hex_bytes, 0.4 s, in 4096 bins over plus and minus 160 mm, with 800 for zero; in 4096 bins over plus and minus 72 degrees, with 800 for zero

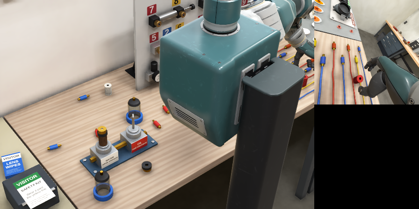R 570 1060 1521, 0 100 -1, 100 0 -4, 57, tips 15 11 124, 24 82 125, 6 83 125, -10 40 66, -22 39 60. Base. Camera 1136, 0 63 78, 100 -1 0

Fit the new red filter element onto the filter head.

8157FB8D9800800800A947FE89C800800750800800756801800800800800800800800800800
